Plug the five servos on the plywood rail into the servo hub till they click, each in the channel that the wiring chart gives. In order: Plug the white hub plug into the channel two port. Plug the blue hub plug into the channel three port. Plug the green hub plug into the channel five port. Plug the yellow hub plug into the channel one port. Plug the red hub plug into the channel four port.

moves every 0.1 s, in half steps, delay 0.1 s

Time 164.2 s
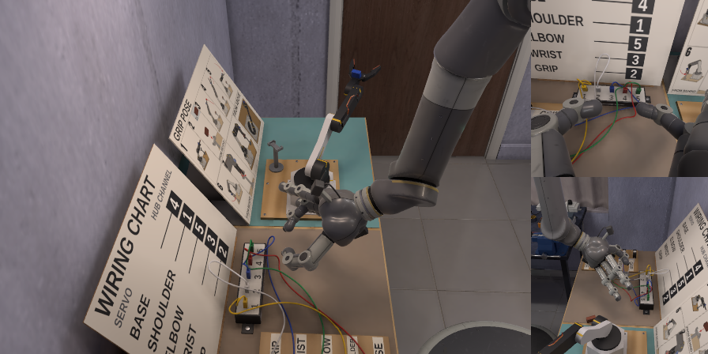C541 R501690415418557506507499600048t500463658i530625657m500534660r470625656e576555397

done
